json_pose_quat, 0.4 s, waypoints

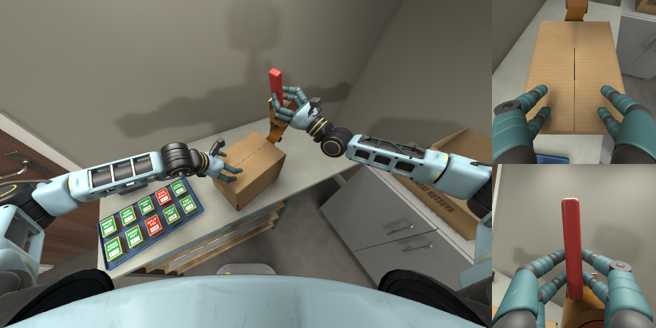R 591 -101 413, 68 70 20, 65 -71 28, 15, tips 19 -16 130, 19 15 131, -19 16 130, -19 -14 130. L 460 63 219, 43 -48 -76, -75 -67 0, 75, tips 19 46 131, 19 -45 131, -19 -44 132, -19 45 132. Base. Head 0 55. Camera 123 -1 716, 57 0 -82, 0 -100 0
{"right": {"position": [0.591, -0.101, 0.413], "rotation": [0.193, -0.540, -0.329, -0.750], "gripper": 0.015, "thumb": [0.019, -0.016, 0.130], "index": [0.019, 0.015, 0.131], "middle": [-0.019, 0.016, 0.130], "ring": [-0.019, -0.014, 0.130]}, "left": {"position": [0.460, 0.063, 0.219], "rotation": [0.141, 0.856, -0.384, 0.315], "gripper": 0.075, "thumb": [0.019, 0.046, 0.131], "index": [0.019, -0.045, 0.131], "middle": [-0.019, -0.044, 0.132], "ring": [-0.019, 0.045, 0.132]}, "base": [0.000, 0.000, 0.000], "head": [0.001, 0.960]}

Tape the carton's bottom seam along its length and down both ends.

{"right": {"position": [0.560, -0.065, 0.408], "rotation": [0.150, -0.516, -0.370, -0.758], "gripper": 0.000, "thumb": [0.018, 0.013, 0.115], "index": [0.018, -0.029, 0.096], "middle": [-0.020, -0.029, 0.093], "ring": [-0.020, 0.027, 0.100]}, "left": {"position": [0.461, 0.063, 0.210], "rotation": [0.139, 0.858, -0.383, 0.313], "index": [0.019, -0.046, 0.131], "middle": [-0.019, -0.047, 0.131], "ring": [-0.019, 0.050, 0.132]}}
